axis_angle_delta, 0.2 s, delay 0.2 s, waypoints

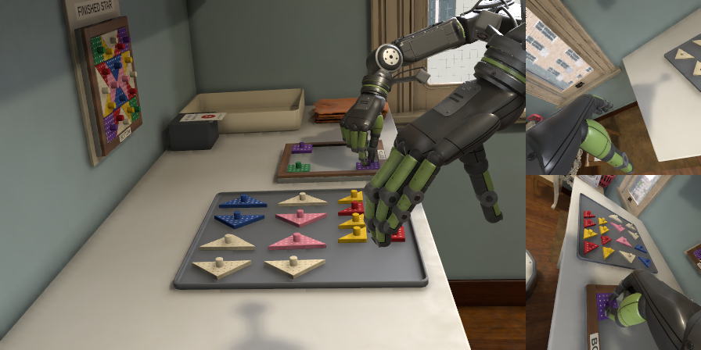R 368 -396 795, 0 1 -100, 72 69 0, 2, tips 15 36 124, 16 60 125, 7 44 66, -10 42 58, -22 41 53. L 497 316 971, 0 0 -100, -100 0 0, 96, tips 15 12 123, 21 -106 124, 4 -106 125, -13 -107 122, -28 -104 102. Base. Camera 709 846 1223, -8 -94 -33, -99 11 -8

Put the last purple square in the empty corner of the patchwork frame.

right position: 0.0 0.0 0.0; rotation: -0.03 0.06 -1.00 0.5; gripper: 1.7; thumb: 0.1 -1.1 0.0; index: 0.0 1.0 0.0; middle: 0.0 0.0 0.2; ring: 0.0 0.0 0.4; little: 0.0 -0.1 0.4
left position: 0.1 0.1 -0.1
